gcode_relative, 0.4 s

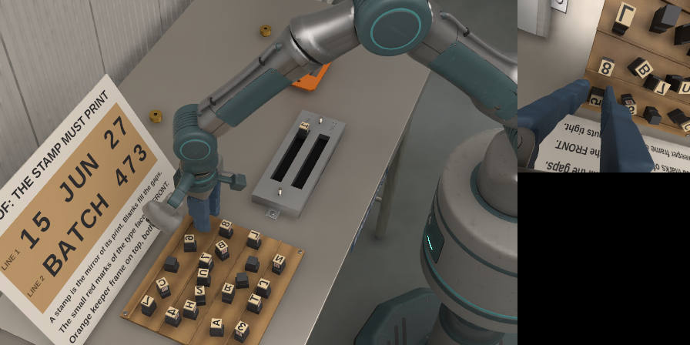R 630 108 36, 0 0 -100, 28 96 0, 24. Base. Camera 446 913 1129, 6 -65 -76, -100 -10 0

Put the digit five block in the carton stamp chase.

G91 G1 X0.2 Y-1.4 Z-2.0 A0.0 B0.0 C0.0 S12.2
